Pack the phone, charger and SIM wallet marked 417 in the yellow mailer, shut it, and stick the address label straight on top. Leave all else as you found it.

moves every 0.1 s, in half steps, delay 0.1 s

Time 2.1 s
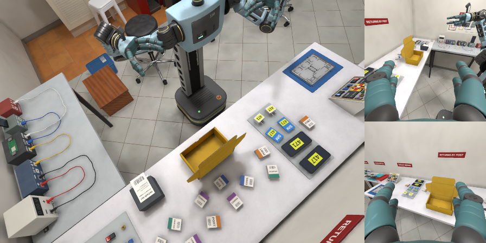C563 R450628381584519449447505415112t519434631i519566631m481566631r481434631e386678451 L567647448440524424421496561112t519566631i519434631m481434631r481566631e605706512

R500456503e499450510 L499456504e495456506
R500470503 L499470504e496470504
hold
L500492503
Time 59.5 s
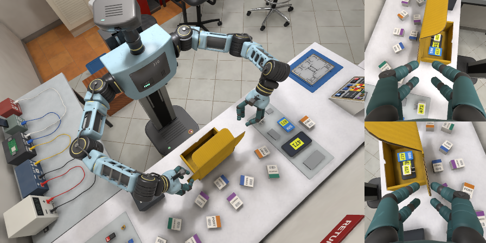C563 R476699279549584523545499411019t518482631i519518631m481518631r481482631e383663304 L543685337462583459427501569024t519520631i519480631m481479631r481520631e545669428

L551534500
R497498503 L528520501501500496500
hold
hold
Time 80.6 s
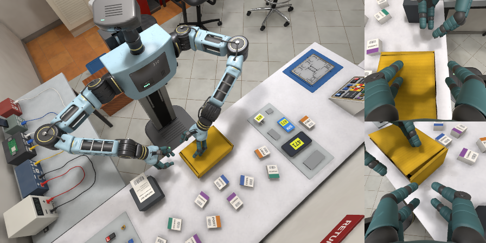C563 R452717305566575499491507401023t518480632i519519631m481519631r481481632e344660317 L480717320454578458438505578083t519550631i519451631m481446631r481550631e538659411

R375458453537516482500 L499512504m500511501
R374460452540516482500 Lm500510501
R373460454540516482500e441544584 L500508503m500510501
R373460454540514482500e459542570
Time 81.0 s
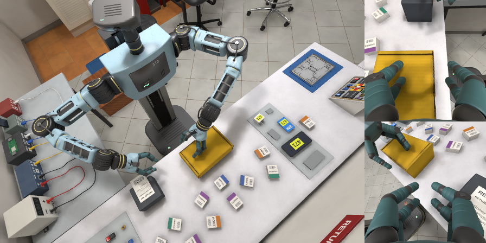C563 R431710297574567508483529406023t518481631i519519631m481519631r481481632e327669335 L480718320454578459438505578083t519550631i519451631m481452631r481550631e538660411

R373460454540514482500e468536560 Lm500507501
R374460452540514482500e479532548 L499504504m500506501
R377462455539516484500
R390466458535514485500
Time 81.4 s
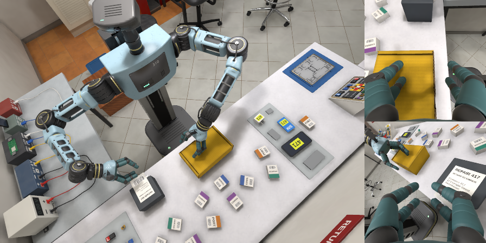C563 R412704290581557514480549415023t518481631i519519631m481519631r481481632e323674344 L480718320454578459438505578083t519550631i519451631m481452631r481550631e538660411

R410472468526510489500 Lm500505501
R438480479518508492500
R464488489511504497500
Lm500505500
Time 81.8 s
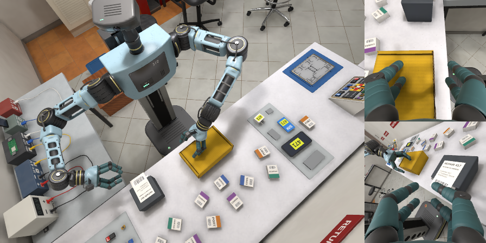C563 R400700286585550516479560423023t518481631i519519631m481519631r481481632e322675346 L480718320454578458438505578083t519550631i519451631m481451631r481550631e538660411

Lm500504500
hold
L500504503
hold
Lm500503501
R501498501
hold
R504498501 Lm500503501
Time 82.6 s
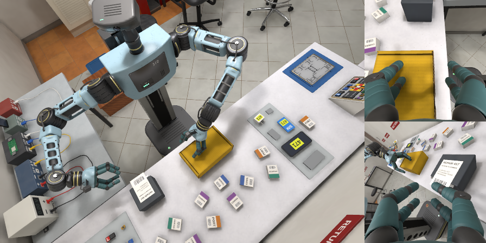C563 R399700285585550517479561424023t518481631i519519631m481519631r481481632e322675346 L479718320454578459438505578083t519550631i519451631m481451631r481550631e538660411

Lm500502501
hold
hold
hold
R502508507513504498500 L501482501t500488500i500512500m500511500r500487501
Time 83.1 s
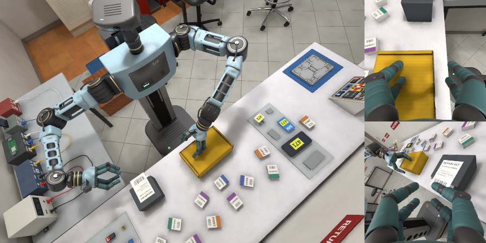C563 R400700285585550517479561424023t518481631i519519631m481519631r481481632e322675346 L479718320454578459438505578083t519550631i519451631m481451632r481550631e538660411

R503518511524510494500 L508460500r500487500
R504526517535514494500 L525444496t500489500i500512500r500488500
R504530520542516492500 L546442493501500501500i500505500r500496500
R503532521545516492500 L566454489t500499500i500501500m500500499
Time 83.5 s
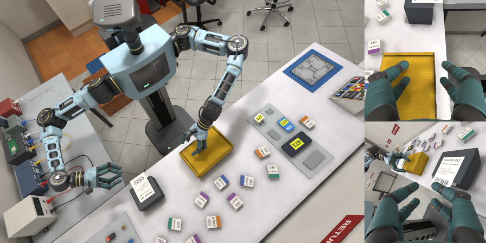C563 R400703286587546519478570433023t518481631i519519631m481519631r481481632e322675346 L481713320454579459438504578060t519538631i519462631m481461632r481538631e538658411

R505534521548518492500 L580468485503500503500t500498500i500503500m500503500r500497500
R505536521548518492500e500508503 L585476482t500499500i500501500r500498500
R505536521548518492500e499510507 L588482482t500498500i500503500m500503500r500497500
R505534521548518492500 L590482484501500501500t500499500i500501500m500501500r500499500
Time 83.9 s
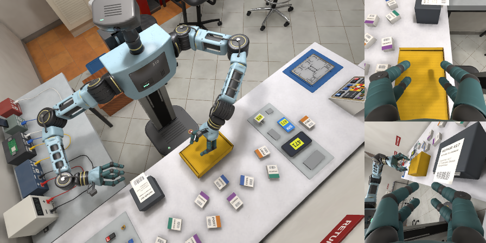C563 R401708289591535521476587458023t518481631i519519631m481519631r481481632e321676348 L495708316453579460438502578056t519536631i519464631m481464631r481536631e539659413

R505534521546518493500 L590484484t500500499i500500499
R505534521546516493500 L591484482t500501500i500499500
R505534521545516492500 L588486482501498501500
R508534518546516490500e500488494 L581486484
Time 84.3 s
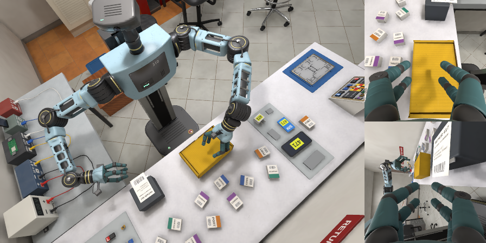C563 R402714292595526520478596483023t518481631i519519631m481519631r481481632e321677349 L508705313452579461438501578057t519536631i519464631m481464631r481536631e539660411

R512532516548518492500e502480486 L570488487e489496477
R520532510548516492500e508472470 L549490493500500500500
R530528503546514493500e517472454
R539522492538510494500e525474442
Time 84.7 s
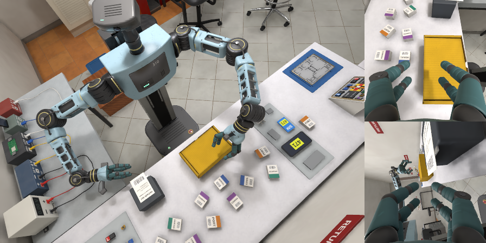C563 R405718294597516517483598509023t518481631i519519631m481519631r481481632e322673345 L517704311451578461438500578057t519537631i519463631m481464631r481536631e537660409

R543514485528508496500e529476440
R541506481e527480449
R534500482e524484458
R523498489
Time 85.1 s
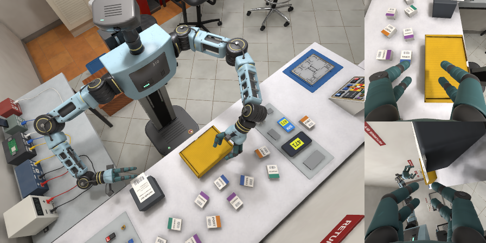C563 R411720291598511516485597521023t518481631i519519631m481519631r481481632e326670337 L518704311452579461438500578057t519537631i519463631m481464631r481536631e537660409

hold
hold
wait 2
Rt500506500i500495500m500495500r500506500
hold
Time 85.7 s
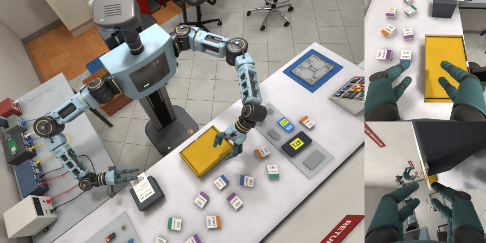C563 R413720290598511515485597521022t518481631i519519631m481519631r481481632e327670335 L518704311452579461438500578057t519537631i519463631m481464631r481536631e537660409

Rt500506500i500495500r500506500
Rt500506500i500495500m500495500r500506500
Rt500506500i500495500m500495500r500506500
Rt500506500i500495500m500495500r500506500
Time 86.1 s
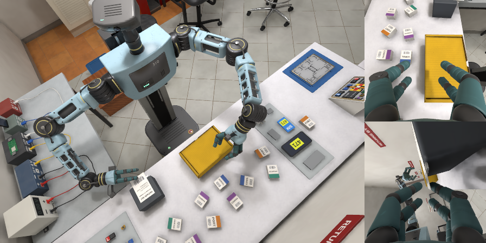C563 R413720290598511515485597521008t518489631i519513631m481513631r481488632e327670335 L518704311452579461438500578057t519537631i519463631m481464631r481536631e537660409

Rt500506500i500495500m500495500r500506500
Ri500495500m500495500r500505500
Ri500495500m500495500
Rt500503498i500497498m500498499r500504498
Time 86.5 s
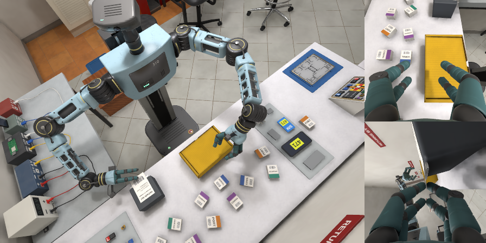C563 R413720290598511515485597521000t518494632i519509632m481508631r481494632e327670335 L518704311452579461438500578057t519537631i519463631m481464631r481536631e537660409

Rt500506497i500492496m500494497r500508496
Rt500509495i500488493m500489494r500513493e504492490
Rt500508496i500488494
hold
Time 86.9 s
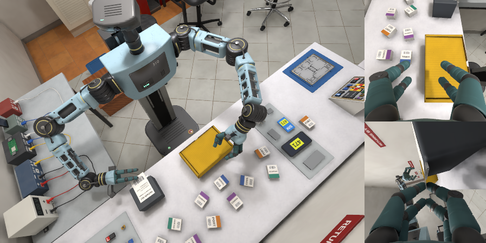C563 R413720290598512516485597521000t518495631i519508631m481507631r481495631e327669335 L518704311452579461438500578057t519537631i519463631m481464631r481536631e537660409

hold
R499496501
hold
Re502492491
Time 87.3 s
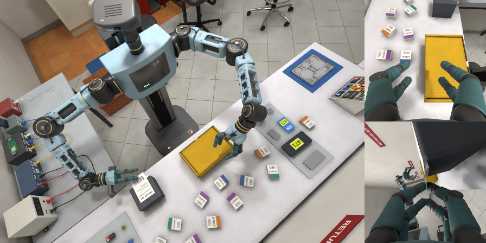C563 R413720290598511516485597521000t518496631i519508631m481507631r481496631e327668335 L518704311452579461438500578057t519537631i519463631m481464631r481536631e537660409

R499496501501500501500
R501486499506500505500
R504472496515500510500
R505456494519500514500
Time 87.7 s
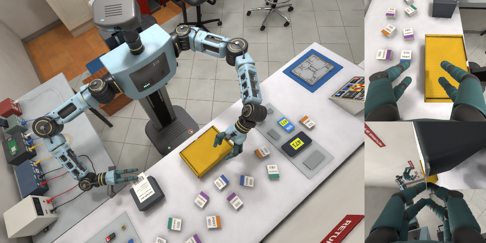C563 R413719289598512516484596523000t518496631i519508631m481507631r481496631e327667335 L518704311452579461438500578057t519537631i519463631m481464631r481536631e537660409

R507448493525500517500
R508438491527500518500
R509432490527502518500
R511426488525502517500
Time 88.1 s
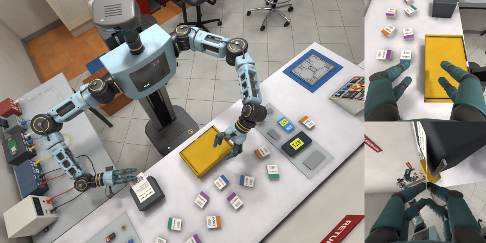C563 R414713288597518518477591533000t518496631i519508631m481507631r481496631e326666336 L518704311452579461438500578057t519537631i519463631m481464631r481536631e537660409

R515424489524500516500
R530424497524500516500
R551428508524498516500
R580444528518498513500
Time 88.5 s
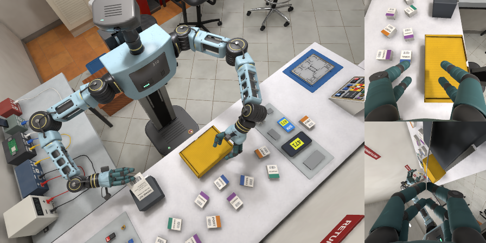C563 R417701286595525521468583546000t518496631i519508631m481507631r481496631e326665337 L518704311452579461438500578057t519537631i519463631m481464631r481536631e537660409

R602464548513498509500
R617482561507498507500
R624490568504498504500
R627494571504496504500
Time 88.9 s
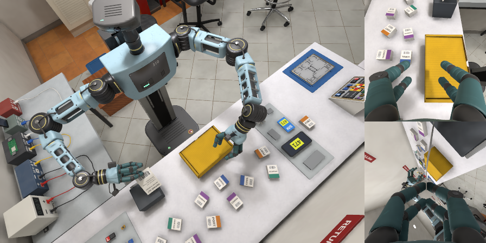C563 R432695292593528524463577552000t518496631i519508631m481507631r481496631e329664332 L518704311452579461438500578057t519537631i519463631m481464631r481536631e537660409

R629496572
R629498572504496501500
R629498572504498501500
R629496572506498502500e578498433 Le498502496
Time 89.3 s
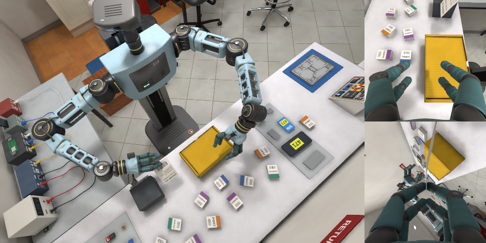C563 R452695302592529527461575553000t518496631i519508631m481507631r481496631e337665323 L518704311452579461438500578057t519537631i519463631m481464631r481536631e537660409

R629496572504498504500e588494431
R629496572504498504500e600488433
R629498572503498503500e607488437
R627496571503498503500e616482445
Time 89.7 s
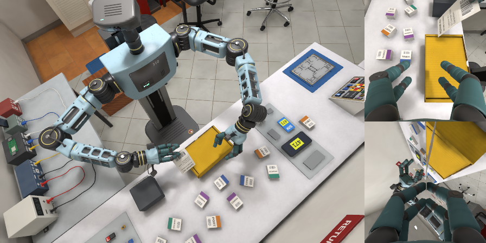C563 R469694311591530529459573554000t518496631i519508630m481507631r481496631e346665316 L518704311452579461438500578057t519537631i519463631m481464631r481536631e537660409

R621498568503498503500e620478452
R604498558503498503500
R581500548
R553500531
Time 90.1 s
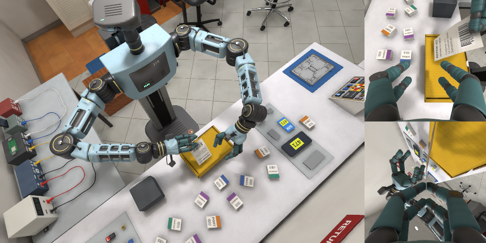C563 R490694321590531531457571556000t518496631i519508630m481507631r481496631e366661307 L518704311452579461438500578057t519537631i519463631m481464631r481536631e537660409

hold
hold
R500500503500500500500
hold
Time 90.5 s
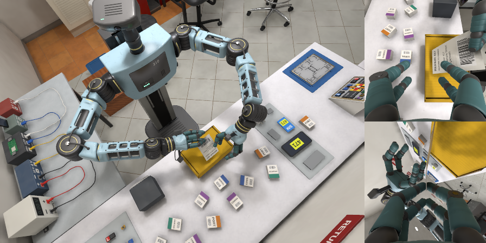C563 R495694324590531531457571556000t518496631i519508630m481507631r481496631e370660306 L518704311452579461438500578057t519537631i519463631m481464631r481536631e537660409

hold
R504514498 L488506492
R508528497 L476514484
R504540501500498500500 L466522475
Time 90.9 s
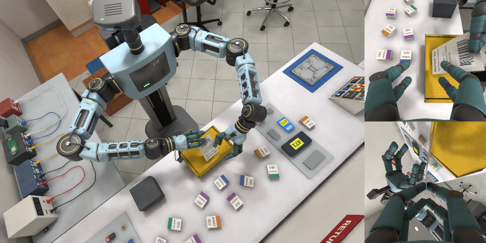C563 R495696323590531531456571555000t518496631i519508630m481507631r481496631e371662306 L517704310452579461438500578057t519537631i519463631m481464631r481536631e537660408

R498544509 L462526471
R490544515 L460528470
R486542519 L460528473
R486540519 L463528478
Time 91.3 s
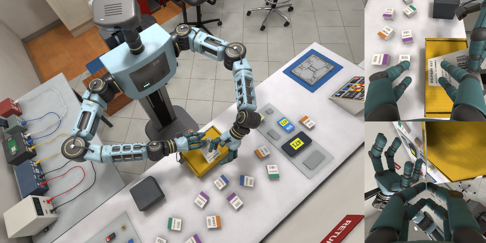C563 R495702325590531532456571555000t518496631i519508630m481507631r481496631e371666306 L511709305452579462438500578057t519537631i519463631m481464631r481536631e534662403

R484540521 L471530482500500500500
R486538519 L480532490
R487534518 L487532496
R491524513 L493530502
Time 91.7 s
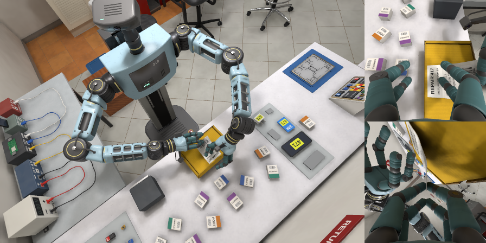C563 R492709327590531532456571555000t518496631i519508630m481507631r481496631e369670306 L507714303451579462438500578057t519537631i519463631m481464631r481536631e531665401

R494512510500500500500 L497526503
L499522504
L500518503
L500518503
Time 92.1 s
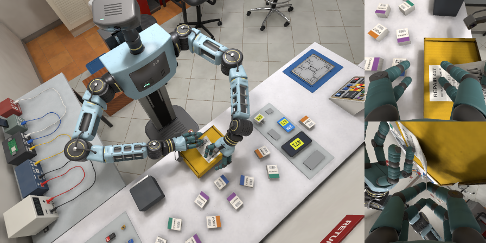C563 R492710328590531532456571555000t518496631i519508630m481507631r481496631e369672306 L507717303451579462438500578057t519537631i519463631m481464631r481536631e531666401

L500520503r500501500
R500500500 L500520503
hold
hold
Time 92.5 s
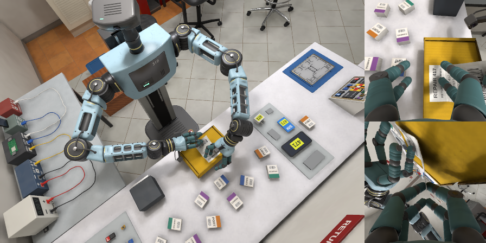C563 R492710328590530532456571555000t518496631i519508631m481507631r481496631e369672307 L507717303451578462438499578057t519537631i519463631m481464631r481535630e531667400

hold
Rt500505498i500491497m500492497r500508496 Lr500502502
Rt500502499i500497499m500497499r500503499
Rt500499500i500501500m500501500r500499500
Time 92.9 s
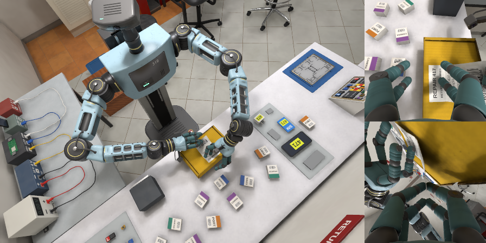C563 R492710328590530532456571555000t518495631i519508631m481507631r481495631e369672307 L506718303451579463438498578057t519537631i519463631m481464631r481535630e531667400

Rt500497500i500503500m500503500r500497500
Rt500495500i500505500m500505500r500495500 Lr500503503
Rt500489500i500512500m500508500r500490500
Ri500513500r500491500
